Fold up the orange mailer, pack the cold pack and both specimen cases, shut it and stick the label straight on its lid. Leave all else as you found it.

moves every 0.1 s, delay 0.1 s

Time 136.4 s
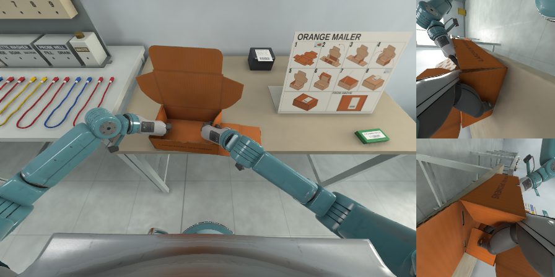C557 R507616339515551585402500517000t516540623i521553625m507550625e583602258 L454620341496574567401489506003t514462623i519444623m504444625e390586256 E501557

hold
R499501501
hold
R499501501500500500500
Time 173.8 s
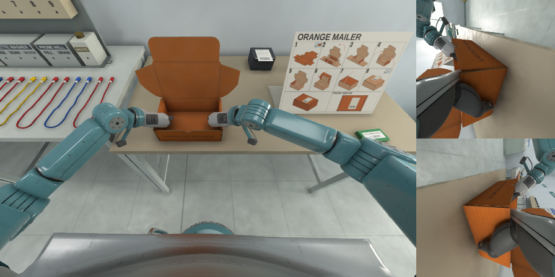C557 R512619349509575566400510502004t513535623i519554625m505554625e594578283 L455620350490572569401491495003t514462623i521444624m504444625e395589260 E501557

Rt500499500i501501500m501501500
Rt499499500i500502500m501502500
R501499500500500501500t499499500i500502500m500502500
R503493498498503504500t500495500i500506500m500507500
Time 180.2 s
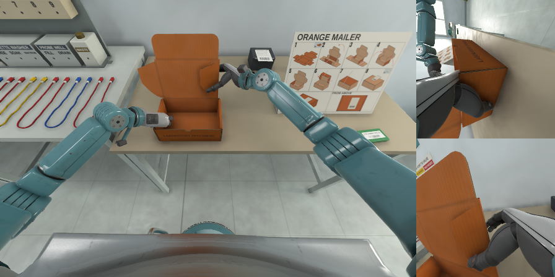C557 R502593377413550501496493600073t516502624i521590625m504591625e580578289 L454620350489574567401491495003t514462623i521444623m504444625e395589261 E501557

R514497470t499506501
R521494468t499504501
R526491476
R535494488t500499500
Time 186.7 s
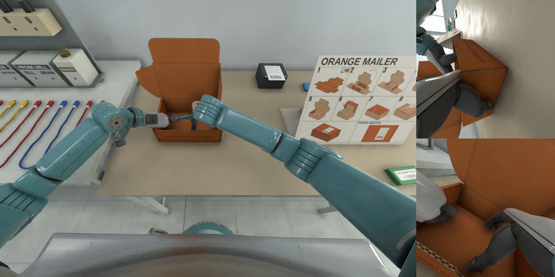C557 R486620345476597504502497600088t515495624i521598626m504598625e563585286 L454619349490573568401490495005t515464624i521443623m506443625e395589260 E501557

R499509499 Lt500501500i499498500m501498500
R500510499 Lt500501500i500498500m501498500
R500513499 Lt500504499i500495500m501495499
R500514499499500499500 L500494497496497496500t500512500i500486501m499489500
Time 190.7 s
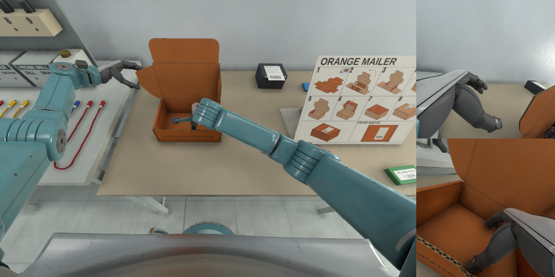C557 R486621346476597505503496600088t515496625i521598626m504600625e563585287 L433593382587550498494507400072t515497624i521410625m504410625e408568292 E501557

L500502501
Rt500501500
Rm499503501 L506501501
Rm499502501 L521501502
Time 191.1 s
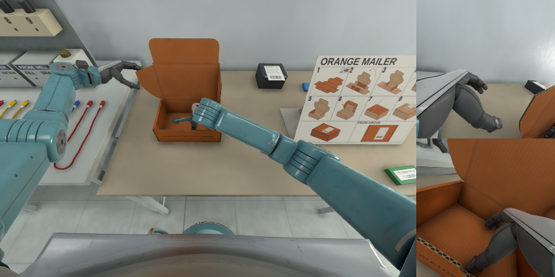C557 R486621346476597505503496600089t515495624i521598626m504600625e563585287 L433593382586550498494508400072t515497624i521410625m504410625e408569291 E501557

Rt500501500 L531502499
L526502490
Rm499502501 L515501482
L506499479
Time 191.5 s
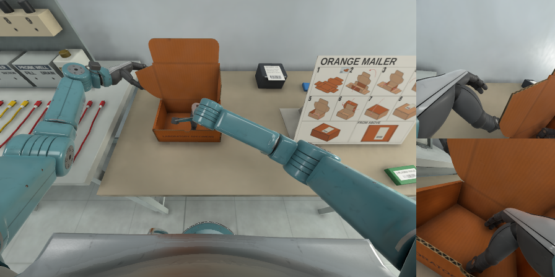C557 R486621346476597505503496600089t515495624i521598626m504600625e563585286 L444594378586551498494507400072t514497624i521410625m504410625e408579284 E501557

Rm499501501 L504496478t501500501
L507495477t502500501
L511494478t503503500
L516492481500500499500
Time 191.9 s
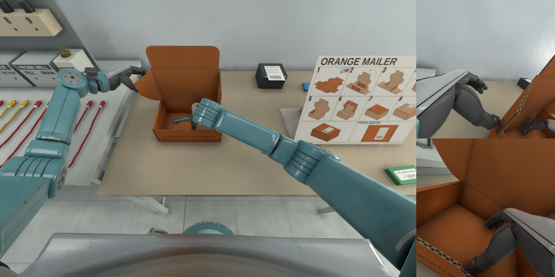C557 R486621346476597505503495600089t515495624i521598626m504599625e563585286 L447591368586551499494508400067t513492625i521410625m504410625e403585275 E501557

Rm499501501 L521493485t504507500
L524497492t505507500
Rt501502501 L525501499t505506500
Rm499500501 L524505506
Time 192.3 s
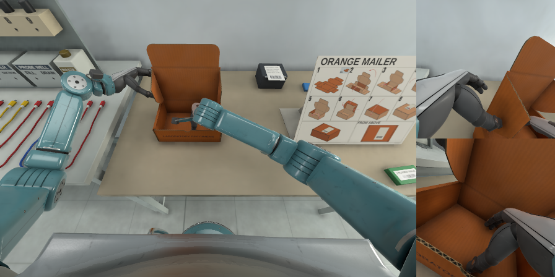C557 R486621346476597505503495600089t515495624i521598626m504599625e563585287 L456589364587550499494508400074t516498625i521410625m504410625e404588272 E501557

L520507511
Rt500502501 L516509515t501500500
L513509517
L510507516t499497500
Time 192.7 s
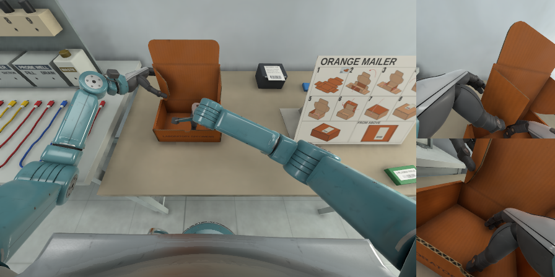C557 R486621346476597505502495600088t515495625i521598626m504599625e563585287 L463592369587550498494508400077t518501624i521410625m504410625e409588277 E501557

Rt500503500i500498500m500499500 L508504515t498496500
Rt500510501i500493501m500496500 L506502515t498495500
Rt500518502i500489501m500494500 L504501515t498495500
Rt500518502m500493501 L502502513t498495500
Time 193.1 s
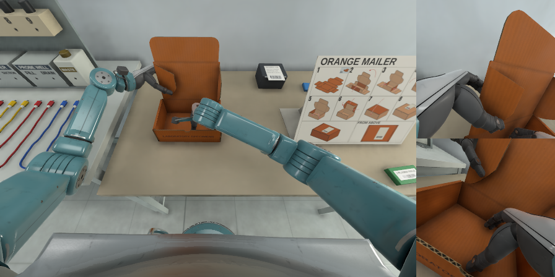C557 R486621346476597504502496600085t515496625i521591626m505600625e563585287 L466593375587550498494508400074t517499624i521410625m504410625e414586282 E501557

Rt500513502i500499501m500494501 L501502510t498495500
Rt500509501i500504500m499495501 Lt498495501
Rt500506501i500506500m499496501 L497501497t498495501
Rt500507501 L490499480t498494501
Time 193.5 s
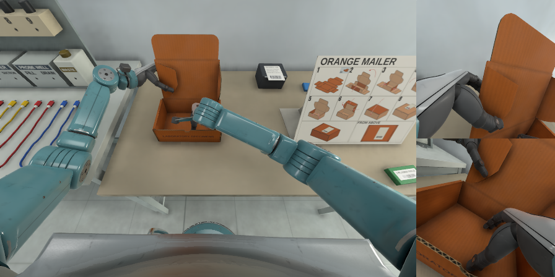C557 R486621346476597504502496600085t515496625i521592627m505600625e563585287 L466592376587550499494508400072t516497624i521410625m504410625e414585282 E501557

L483496468
Rt500510501i500498500m499496501 L477492471t498497500
Rt500512501i500496500m500495501 L470492481e475498482
L460495493t500501500
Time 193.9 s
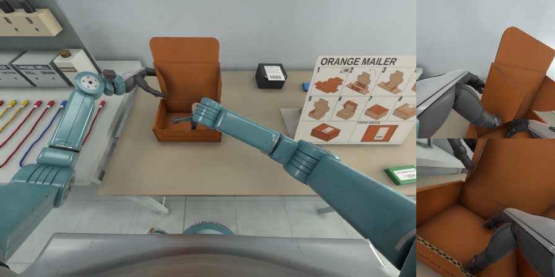C557 R486621346475597504502496600085t515496625i521591627m505599625e563585287 L457590364586550499495508400068t513493625i521410625m504410625e404588272 E501557

Rt500510502i500500499 L461499499t501503500
Rt500507501i500503500m499496501 L478501501t502503500
Rt500505501i500504500m499497501 L493501502
Rt500504501i500504500 L499501502
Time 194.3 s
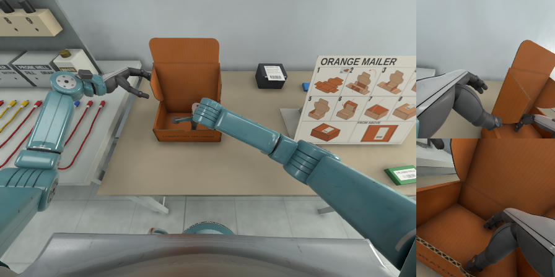C557 R486621346476597504502496600086t515495625i521593627m505599625e563585287 L446589364587550499494508400071t515496625i521410625m504410625e400586271 E501557

Lt500501500
Rt500506501i500500499
Rt500509501i500497500m499496501
Rt500512501i500496500
Rt500509501i500499500 L500502502
Rt500507501i500502500m500497501
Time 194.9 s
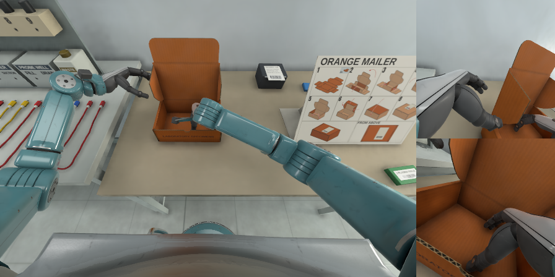C557 R486621346476597504502496600085t515496624i521592626m505599625e563585287 L446589364587550499494508400072t515496625i521410625m504410625e400586271 E501557

Rt500505501i500503500
Rt500504501i500503500m500498501
R500513499 L499501501t500503500i500497500m500497500
R499497499499500497500t500503501i500502500 L496501494499500505500t500504500i500496500m500496500
R497476499498500494500t500501500i500502499m499500500 L492501485499499510500
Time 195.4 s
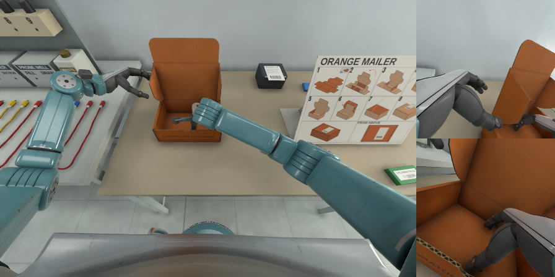C557 R486621346476597504503496600087t516496625i521596626m505599625e562585287 L446589364586551499494508400075t515498625i521408626m504408625e399586270 E501557

R495455501499500493500t499498499i500503499m499500500e488476518 L489500479499499513500
R496448500499500493500t499497499 L488499477499499513500
R503459491499499493500m500501500 L489500479499499513500
R512472478499499492500t500499500 L489500479499499513500
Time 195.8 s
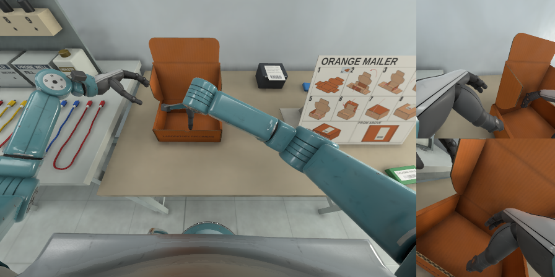C557 R485603345486599502502498600089t515495624i521599625m504599625e558575293 L441590355575566499495505400079t515500625i521406626m504406625e390582262 E501557

R519482467499500492500e513493504 L490500478499499513500
R523488462498500493500e521487507 L490500478499499513500
R531493468e534481508 L489501479499500513500
R539495478e544482504 L489501479499500513500
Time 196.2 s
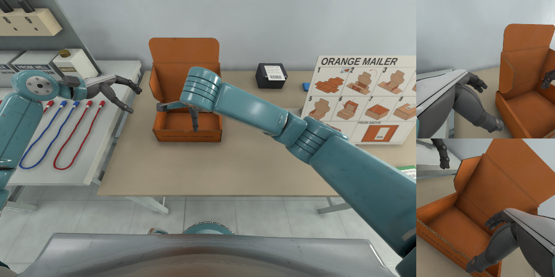C557 R494596331496600501501499600090t515494624i521599625m504599625e567570296 L436590345561579500496503400079t515501625i521406626m504406625e383577256 E501557

R546496488499500503500e551491495 L490500479499499514500
R550497496499500506500e557499484 L490501479499499514500
R552497501499500508500e559501476 L490501479499499513500
R552497501499501508500e559499471 L490500479499499513500
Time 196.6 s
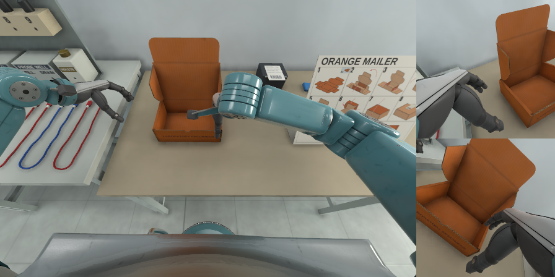C557 R514594327490600501501499600090t515494624i521599625m504599625e591568290 L430591336544590500497502400079t515501625i521406626m504406625e376571249 E501557

R552498501499501508500 L494501486499500509500
R552497502500500508500 L498501495
R552497502500500508500e550494456
R552497501500501508500e546488453
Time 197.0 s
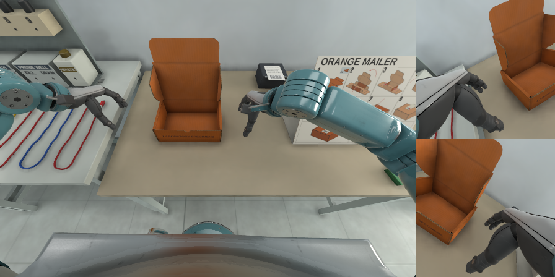C557 R536592327478598501502500600090t515494624i521599625m504599625e614566273 L428591331534594500497501400079t515501625i521406626m504406625e374569248 E501557

R552497501500501508500
R551497501500500508500 L500500500
R535498501500500506500
R514499501
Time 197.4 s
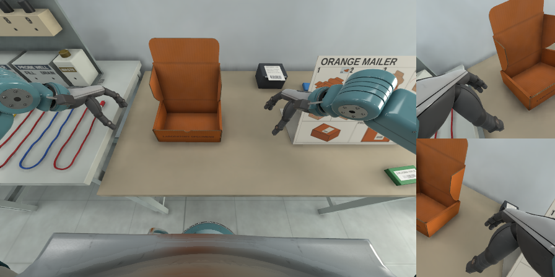C557 R557591328467594501502500600090t515494624i521599625m504599625e629558255 L428591332534594500497500400079t515501625i521406626m504406625e374569248 E501557

hold
hold
hold
hold
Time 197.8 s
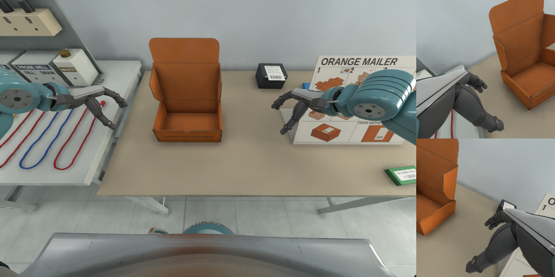C557 R558591328466594501502500600090t515494624i521599625m504599625e629557255 L428591332534594499497500400079t515501625i521406626m504406625e374569248 E501557

L499500499
L499499499
L500499499
hold
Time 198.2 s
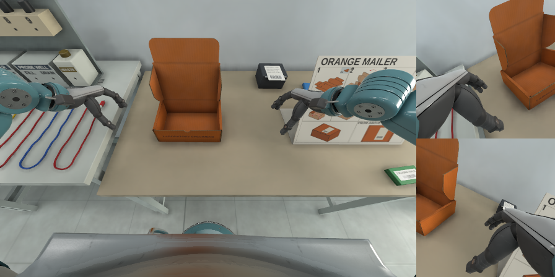C557 R558591328466594501502500600090t515494624i521599625m504599625e629557255 L428591331534594499497500400079t515501625i521406626m504406625e374568247 E501557

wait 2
E488497
E464492
E432484
E400477
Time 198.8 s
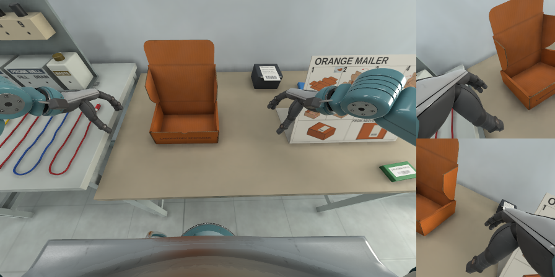C556 R549591332466594498494500600090t515494624i521599625m504599625e626558266 L419591324534594502506500400079t515501625i521406626m504406625e373569236 E496556

E375471
E360468
E357467
E366469
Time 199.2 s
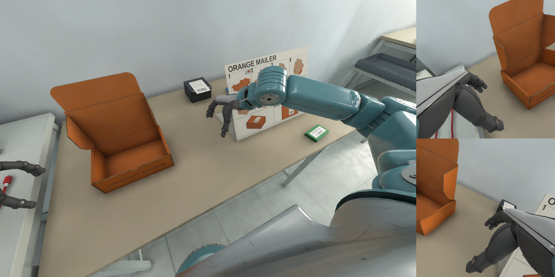C549 R490594341472594480443500582090t515494624i521599625m504599625e590560324 L383594266528594520557500418079t515501625i521406626m504406625e389571167 E465548

E386473
E415480
E449488
hold
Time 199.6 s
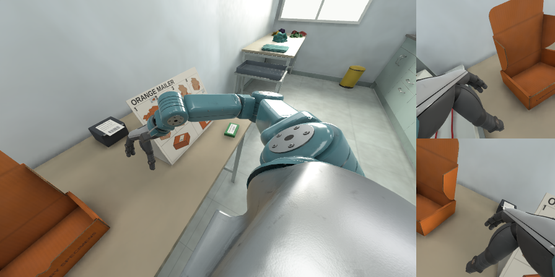C542 R439596322485594470411500546090t515494624i521599625m504599625e536563353 L379596206515594530589500454079t515501625i521406626m504406625e431574121 E437542

hold
hold
hold
hold
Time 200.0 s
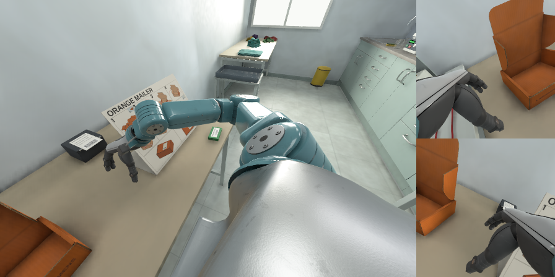C542 R434597318486594469409500541090t515494624i521599625m504599625e529563355 L380597199514594531591500459079t515501625i521406626m504406625e437574117 E434541

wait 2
B496495500
B489486500
B482475501
B475466501
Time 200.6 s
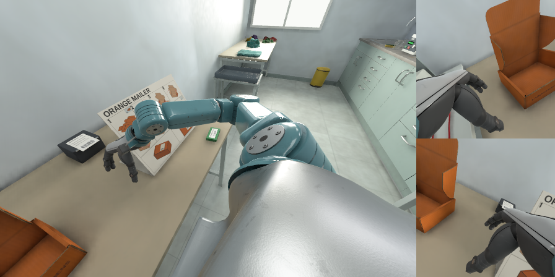C542 R434597318486594469409500541090t515494624i521599625m504599625e529563355 L381597199514594531591500459079t515501625i521406626m504406625e437574118 E434541

B470460501
B466455501
B464451501
B463450501
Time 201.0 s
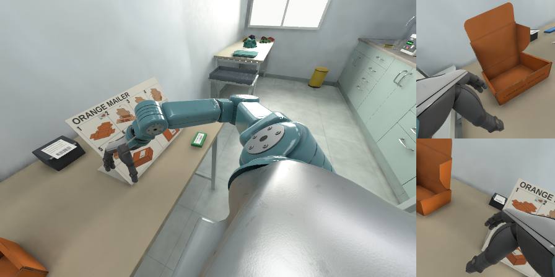C542 R434597318486594469409500541090t515494624i521599625m504599625e529563355 L381597199514594531591500459079t515501625i521406626m504406625e437574117 E434541

B464451501
B466455501
B470460501
B476467501
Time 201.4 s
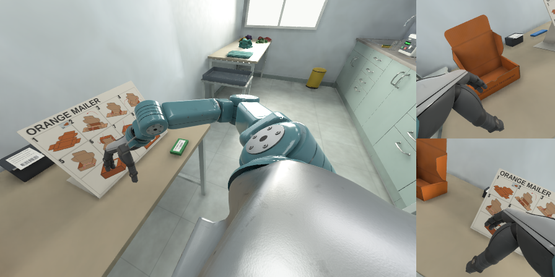C542 R434597318486594469409500541090t515494624i521599625m504599625e528563355 L380596199514594531591501459079t515501625i521406626m504406625e437574117 E434541

B482475501
B488484501
hold
B499498501
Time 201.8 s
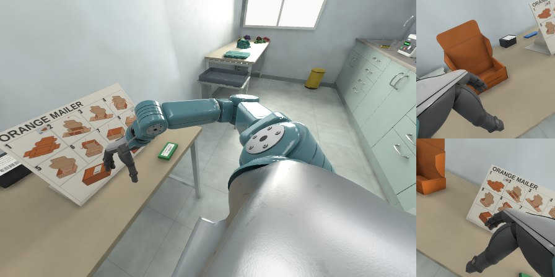C542 R434597318486594469409500541090t515494624i521599625m504599625e528563355 L380596199513594531591501459079t515501625i521406626m504406625e436574117 E434541

B499496503
B498490505
B497486507
B495482510
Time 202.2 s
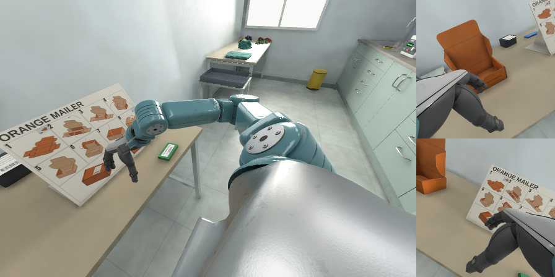C542 R434597318486594469409500541090t515494624i521599625m504599625e529563355 L380597199514594531591500459079t515501625i521406626m504406625e437574117 E434541

B494478512
B494474514
B493471516
B492467518
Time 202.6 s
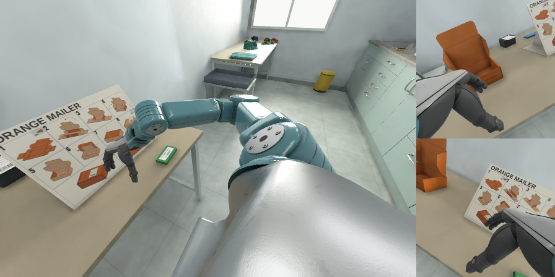C542 R434597318486594469409500541090t515494624i521599625m504599625e529563355 L381597199514594531591500459079t515501625i521406626m504406625e437574117 E434541

B492464519
B491461521
B490458523
B489454525
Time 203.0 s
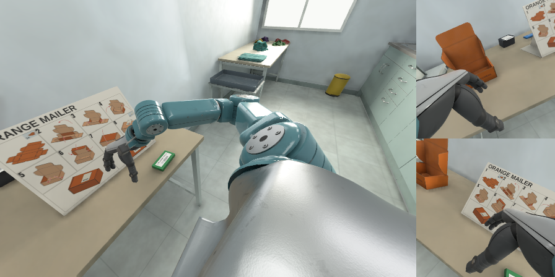C542 R434597318486594469409500541090t515494624i521599625m504599625e529563355 L381597199514594531591500459079t515501625i521406626m504406625e437574117 E434541

B489451527
B489448529
B488446530
B487443531
